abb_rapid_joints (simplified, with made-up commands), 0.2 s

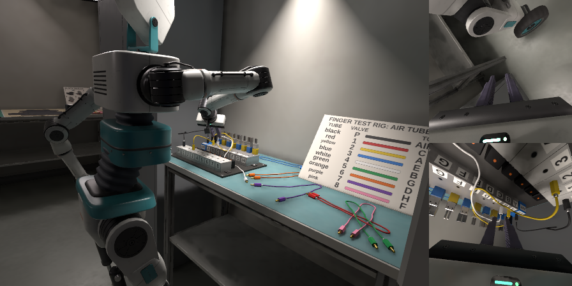R joints 97 6 -110 103 34 -51 88, 512 156 972, 62 50 -60, -62 78 1, 22. L joints -51 17 12 72 113 -27 -32, 64 372 513, 49 -19 -85, -77 36 -52, 30. Torso joints 379. Base. Camera -250 -860 1207, 58 78 -21, 81 -59 5
T_ROB_R: MoveAbsJ [96.7,6.1,-110.4,103.1,33.8,-51.2,88.4], v10, fine, tool0;
T_ROB_R: g_MoveTo 22.5;
T_ROB_L: MoveAbsJ [-50.8,17.1,11.5,72.3,113.4,-27.3,-31.5], v10, fine, tool0;
T_ROB_L: g_MoveTo 29.6;
Set_torso [379.2];
Set_base [0.0,0.0,0.0];

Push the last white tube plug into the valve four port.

T_ROB_R: MoveAbsJ [104.7,9.9,-108.9,109.6,41.5,-51.8,85.4], v300, fine, tool0;
T_ROB_R: g_MoveTo 38.5;
T_ROB_L: MoveAbsJ [-51.4,17.3,11.4,73.2,113.2,-26.8,-31.0], v20, fine, tool0;
Set_torso [376.7];
